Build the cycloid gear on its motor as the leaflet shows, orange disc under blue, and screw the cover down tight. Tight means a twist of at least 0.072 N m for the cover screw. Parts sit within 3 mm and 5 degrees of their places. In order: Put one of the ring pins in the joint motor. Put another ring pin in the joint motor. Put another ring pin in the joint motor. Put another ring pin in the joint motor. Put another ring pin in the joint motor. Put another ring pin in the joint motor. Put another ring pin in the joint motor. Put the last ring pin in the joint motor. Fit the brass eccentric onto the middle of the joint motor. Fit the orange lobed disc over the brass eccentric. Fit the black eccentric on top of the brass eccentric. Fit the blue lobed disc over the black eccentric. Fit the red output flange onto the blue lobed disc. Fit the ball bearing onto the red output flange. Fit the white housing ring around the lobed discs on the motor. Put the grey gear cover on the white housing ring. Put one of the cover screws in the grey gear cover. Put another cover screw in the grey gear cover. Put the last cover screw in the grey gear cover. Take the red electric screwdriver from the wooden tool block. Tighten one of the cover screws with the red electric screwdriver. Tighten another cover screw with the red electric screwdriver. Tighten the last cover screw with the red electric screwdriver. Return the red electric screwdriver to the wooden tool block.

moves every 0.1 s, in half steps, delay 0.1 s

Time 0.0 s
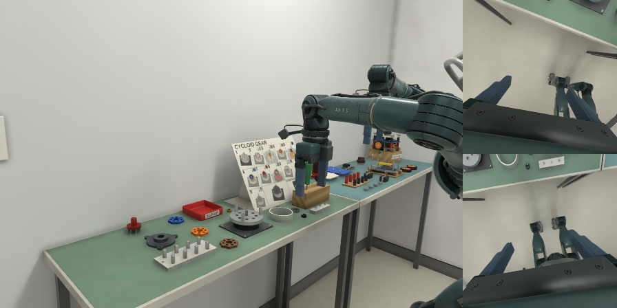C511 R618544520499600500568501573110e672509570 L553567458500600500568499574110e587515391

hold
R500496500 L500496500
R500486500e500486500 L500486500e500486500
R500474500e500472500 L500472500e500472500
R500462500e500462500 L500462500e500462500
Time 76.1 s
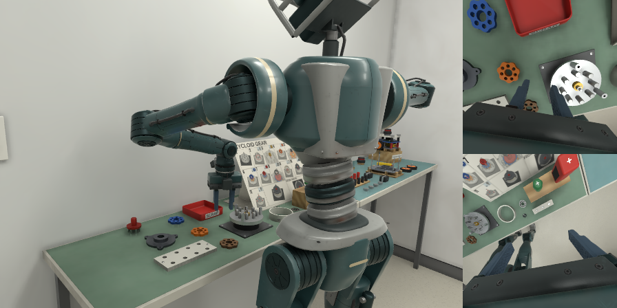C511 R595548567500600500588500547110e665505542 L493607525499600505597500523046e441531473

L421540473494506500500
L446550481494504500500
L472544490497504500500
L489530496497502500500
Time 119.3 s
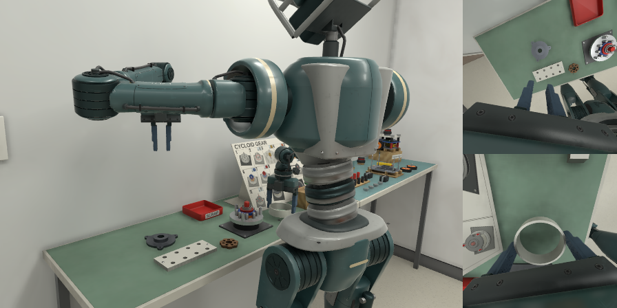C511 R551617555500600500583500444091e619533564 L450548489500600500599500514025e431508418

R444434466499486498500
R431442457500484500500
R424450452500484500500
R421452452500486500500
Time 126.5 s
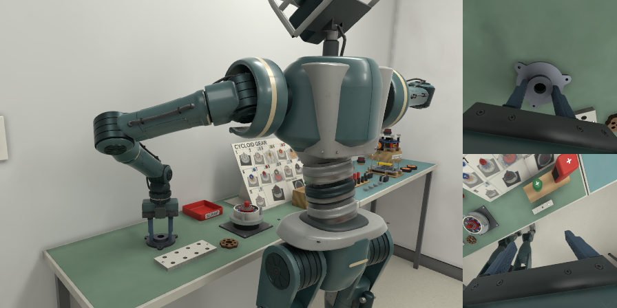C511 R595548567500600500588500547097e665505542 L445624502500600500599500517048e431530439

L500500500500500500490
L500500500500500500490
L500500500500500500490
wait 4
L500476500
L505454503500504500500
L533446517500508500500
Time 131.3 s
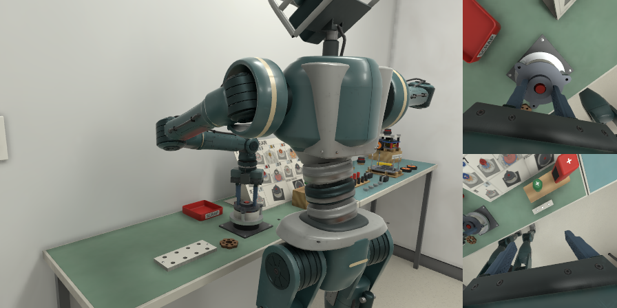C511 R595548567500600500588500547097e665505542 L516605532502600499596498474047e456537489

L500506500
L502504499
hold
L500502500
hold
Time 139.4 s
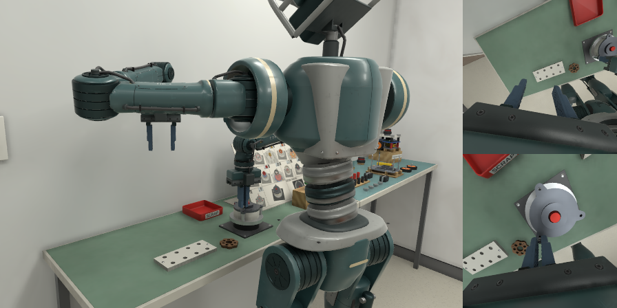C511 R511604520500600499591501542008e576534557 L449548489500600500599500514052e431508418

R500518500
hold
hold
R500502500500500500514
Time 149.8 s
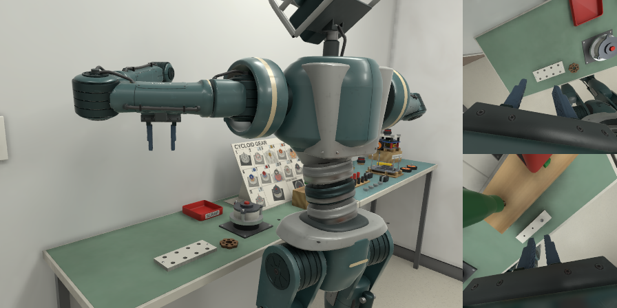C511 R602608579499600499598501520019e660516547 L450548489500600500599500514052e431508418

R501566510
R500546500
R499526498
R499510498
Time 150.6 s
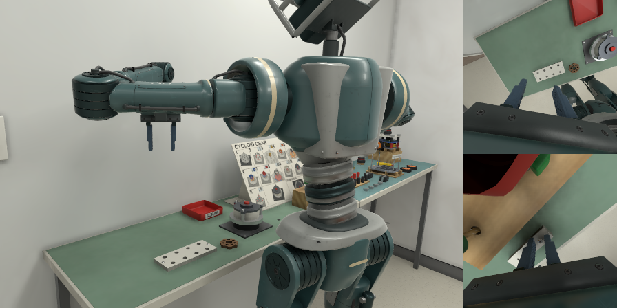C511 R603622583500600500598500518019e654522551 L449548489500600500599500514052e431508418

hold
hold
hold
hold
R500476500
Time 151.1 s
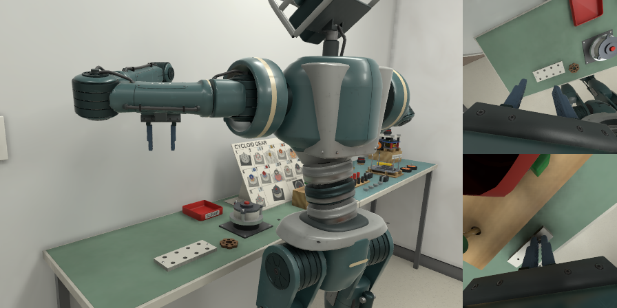C511 R603622583500600500598500518008e654522551 L449548489500600500599500514052e431508418

R502450499
R505428490500496500500
R504422478500494500500
R486430456500492500500
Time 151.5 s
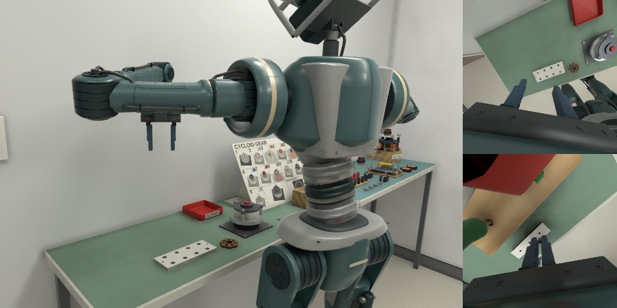C511 R604611582500600500598500520008e660516547 L449548489500600500599500514052e431508418

R463450439499492498500
R438468437499492498500
R419478446497494500500e464504534
R410484451498494501500e444506546
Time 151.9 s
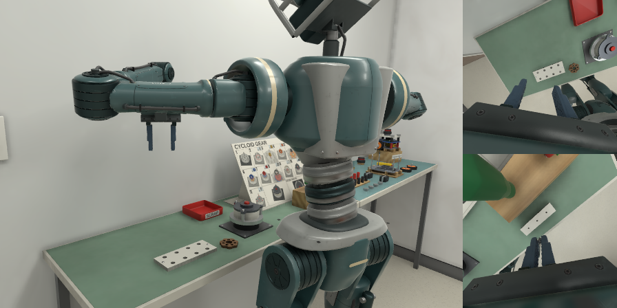C511 R596601571500600500597499524008e660516547 L450548489500600500599500514052e431508418

R408484452500494500500
R407484451500492500500
R408484452498492501500
R410486454498494501500
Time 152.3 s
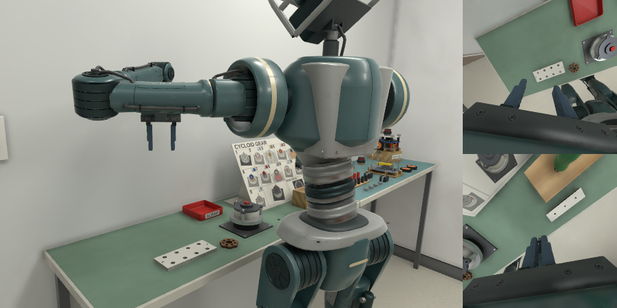C511 R576598561501600500596500529008e647518557 L450548489500600500599500514052e431508418

R408486452500494500500
R408484452500494500500e403504534
R410484454498494501500
R408484455498492501500
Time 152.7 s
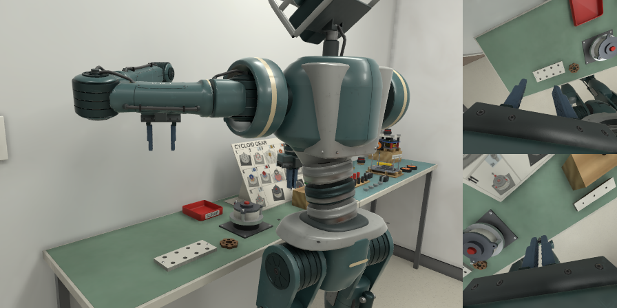C511 R554594549500600499594500534008e622520566 L449548489500600500599500514052e431508418

R408486452500492500500
R408494452500492500500
R415508457500492500500
R443534470498494501500
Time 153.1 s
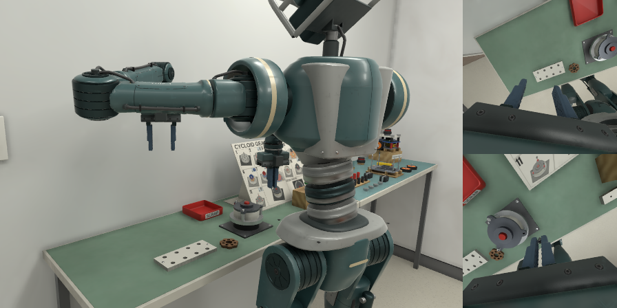C511 R536592540501600499592500539008e605522567 L449548489500600500599500514052e431508418

R473554487498496501500
R493552498
R500534500
R500516500
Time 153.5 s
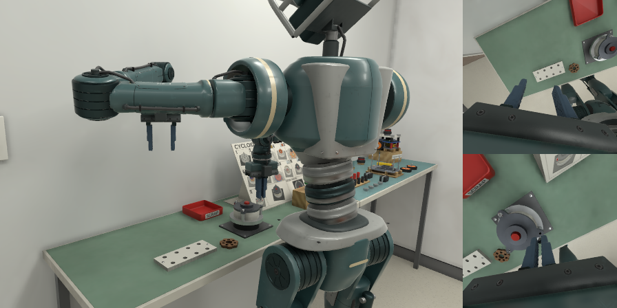C511 R528601536501600498591500542008e595528565 L450548489500600500599500514052e431508418

hold
hold
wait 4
R501502502
R503504503
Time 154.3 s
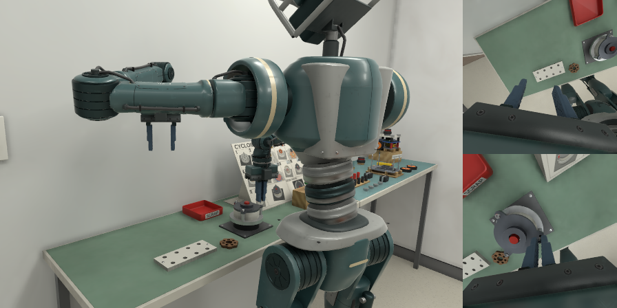C511 R528603536501600498591500542008e595529565 L449548489500600500599500514052e431508418

R501506502
R500510500
R500516500
R500520500
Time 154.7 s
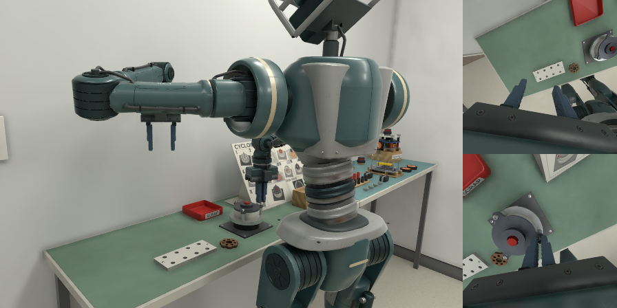C511 R528605536501600498591500542008e595530565 L449548489500600500599500514052e431508418

R500514500
hold
hold
R500502500500498500515
R500502500500498500508
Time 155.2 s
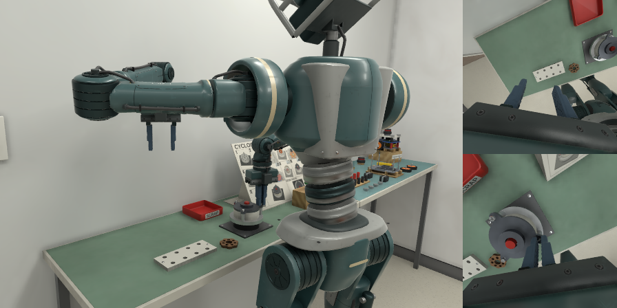C511 R528607536501600498591500542008e595531564 L450548489500600500599500514052e431508418

hold
hold
R500486500500504500500
R501464502500508500500
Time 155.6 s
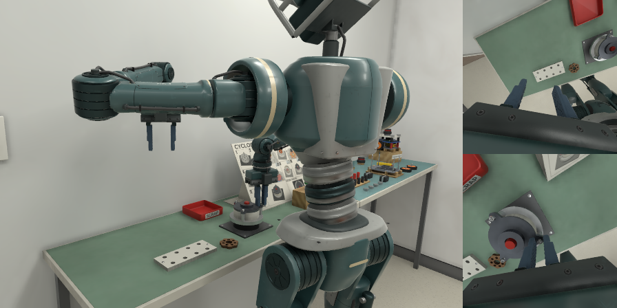C511 R528607536501600498590500543016e595531564 L449548489500600500599500514052e431508418

R513450515500514500500
R536450538500524500500
R554454559500530500540
R565460568500532500540
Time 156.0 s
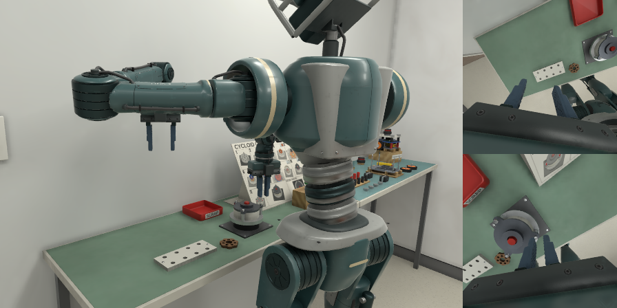C511 R532598540500600498595500532016e601526566 L449548489500600500599500514052e431508418

R567462571500532500540
R569464570502532499534
R566464570502530499500
R566464570500530500500
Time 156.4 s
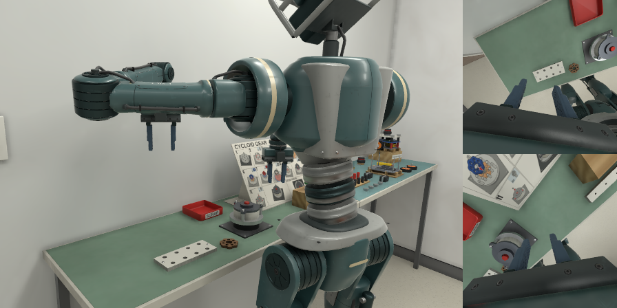C511 R546589555500600499600500509045e620520567 L449548489500600500599500514052e431508418

R567464571500532500500
R568464573502532499500
R567466571500532497500e557474480
R567464571502532499500e553474478
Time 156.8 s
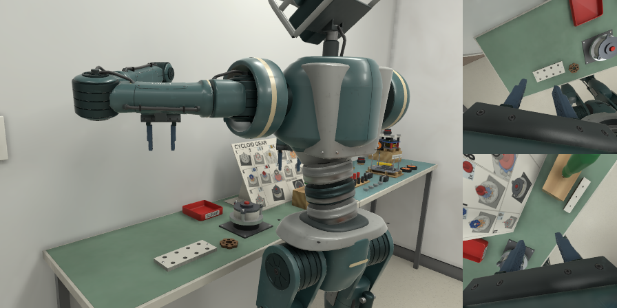C511 R561581570499600499599501485061e636515563 L450548489500600500599500514052e431508418

R566464570502530499500
R567464571500530500500
R567464571500532500500
R567464571500532497500
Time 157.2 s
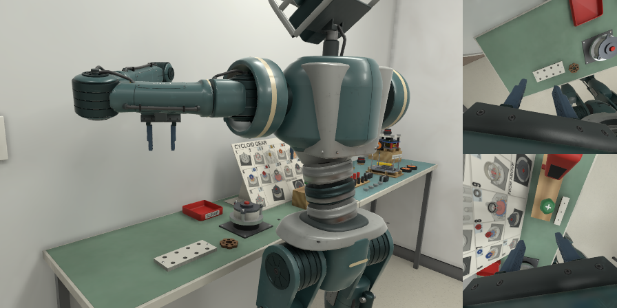C511 R576573586499600499593501463061e646511558 L449548489500600500599500514052e431508417

R567464571502530499500
R566466570502530499500
R561474564502530499500
R551488556502530499500
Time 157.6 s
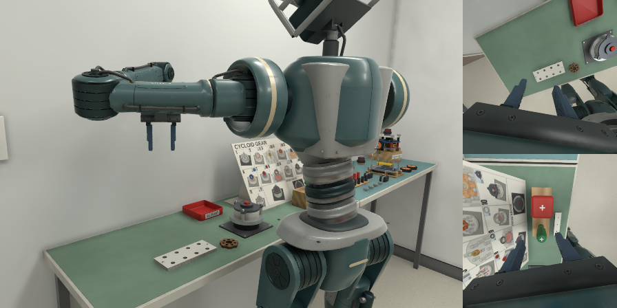C511 R590566601500600500582500442061e650509555 L449548489500600500599500514052e431508417

R536504538502524499500
R519516518500516500500
R505516506500508500500
R501510502
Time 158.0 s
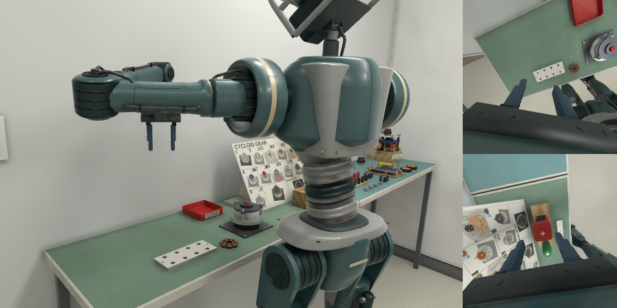C511 R599565610500600500570500429061e651509555 L449548489500600500599500514052e431508418

hold
hold
hold
R507516496500502500500
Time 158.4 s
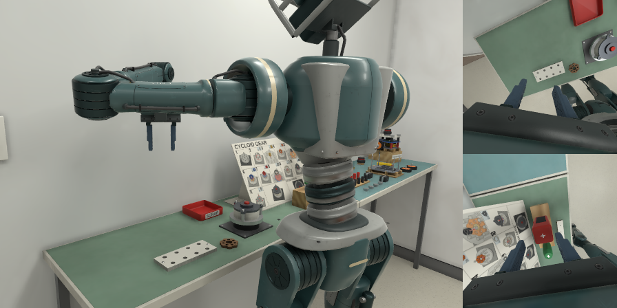C511 R599567610500600500569500428061e651509555 L449548489500600500599500514052e431508418

R513532494500504500500
R509544495
R503550497
R500554500e494506505
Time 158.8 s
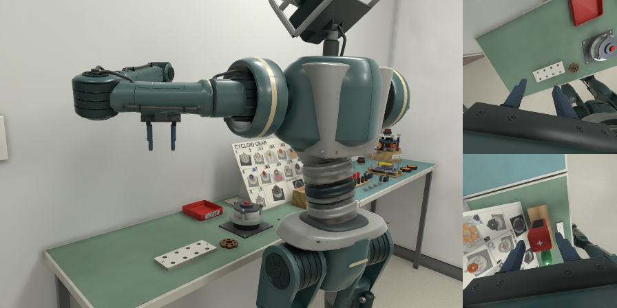C511 R601574609500600500568500426061e652511554 L450548489500600500599500514052e431508418

R500554500 Le501498502
R500550500
R500550500
R500540500
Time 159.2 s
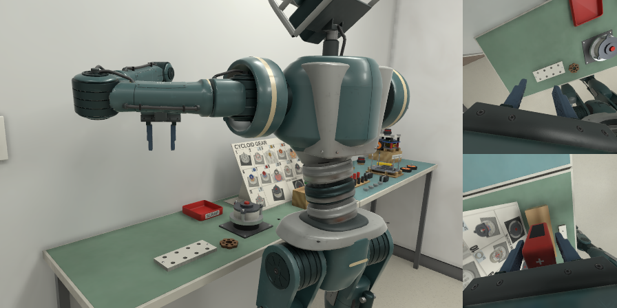C511 R601587609500600500568500427061e650513555 L450548489500600500599500514052e431507418

R500526500
R500512500
hold
hold
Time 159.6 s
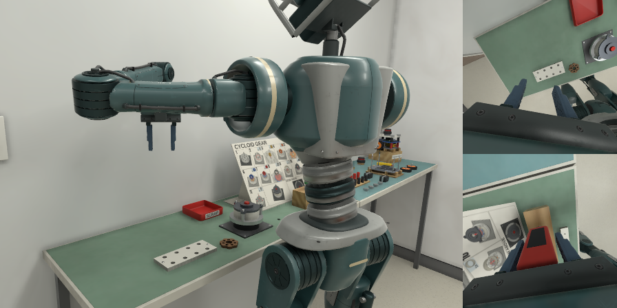C511 R601590609500600500568500426061e650515556 L450548489500600500599500514052e431507417

R499500498500500500460
R500500500500502500460
R500500500500502500460
R500500500500500500460
R500500500500498500460
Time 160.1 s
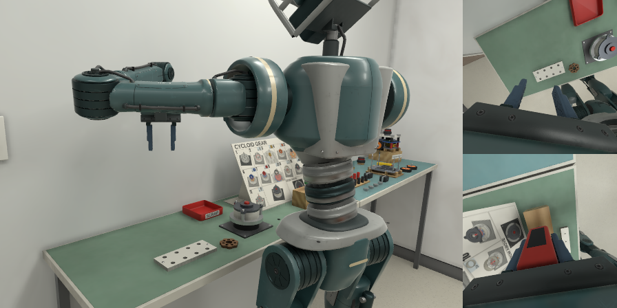C511 R601590609500600500567500426042e650515556 L449548489500600500599500514052e431507417

R500500500500500500490
R500500500500500500490
R500500500500500500490
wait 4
R500478500
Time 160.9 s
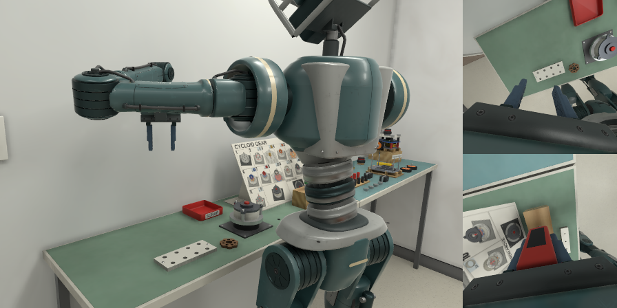C511 R601590609500600500567500426042e650515556 L449548489500600500599500514052e431507417

R500456500
R498442501
R500438500
R498440501
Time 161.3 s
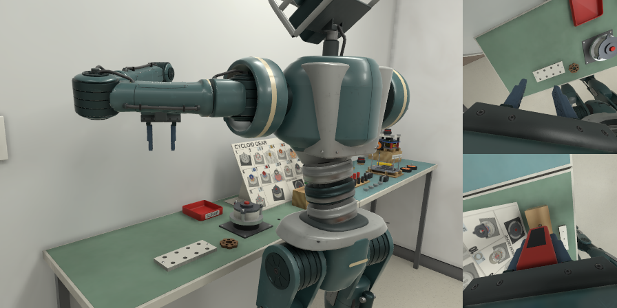C511 R601583609500600500567500426042e651513555 L450548489500600500599500514052e431507417

R498440501
R500438500
R497434500
R480424501
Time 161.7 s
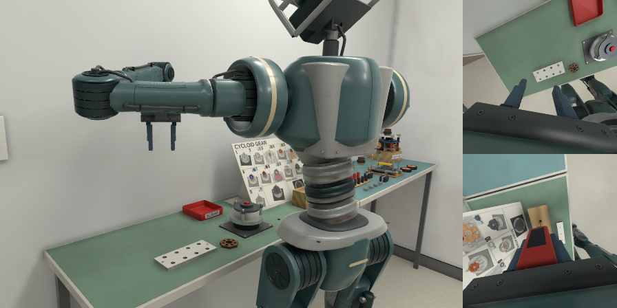C511 R601570609500600500567500426042e652509554 L449548489500600500599500514052e431507417

R460420503
R436424505
R419434504502502499500
R408444498
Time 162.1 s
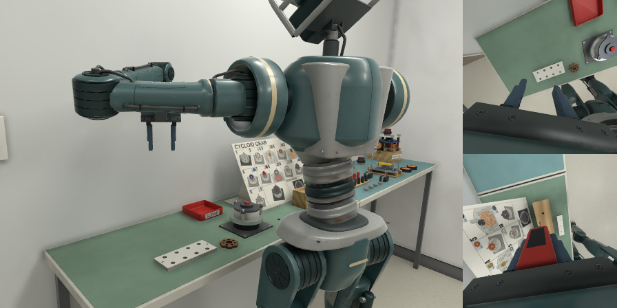C511 R590552610500600500567500426042e643504560 L450548489500600500599500514052e431507417

R404452490
R406466473
R408478458e446480517
R412492444500502500500
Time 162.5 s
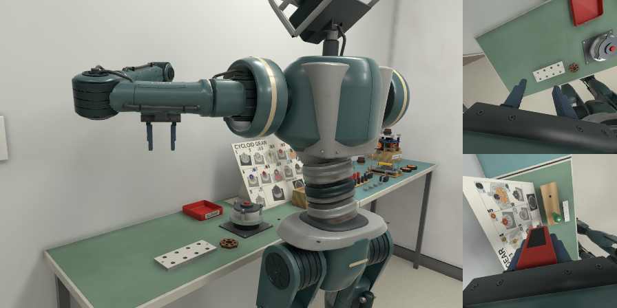C511 R572544607500600500567500425042e633501564 L449548489500600500599500514052e431507418

R417502434
R423512426
R426516424
R428516422
